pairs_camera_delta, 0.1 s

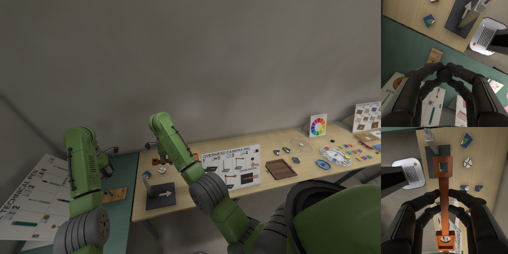R -121 176 678, 0 77 64, -15 -64 76, 11, tips 18 -14 146, 18 13 146, -18 13 146, -18 -14 146. L -409 229 634, 0 77 64, 57 53 -63, 5, tips 18 11 146, 18 -11 146, -18 -12 146, -18 13 146. Base. Camera 912, 0 -77 -64

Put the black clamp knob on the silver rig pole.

R: position x=+3 y=-2 z=+3 rotation rx=-0.1 ry=-0.1 rz=+0.1 grip=-10 thumb thumb_x=+0 thumb_y=+29 thumb_z=-16 index index_x=+0 index_y=-44 index_z=-32 middle middle_x=+0 middle_y=-44 middle_z=-33 ring ring_x=+0 ring_y=+44 ring_z=-32 | L: position x=+3 y=-2 z=+3 rotation rx=-0.1 ry=-0.1 rz=+0.2 grip=-5 thumb thumb_x=+0 thumb_y=-7 thumb_z=-3 index index_x=+1 index_y=+10 index_z=-4 middle middle_x=+1 middle_y=+9 middle_z=-4 ring ring_x=+1 ring_y=-10 ring_z=-4 | base forward=-26 left=+16 turn_left=+1.6
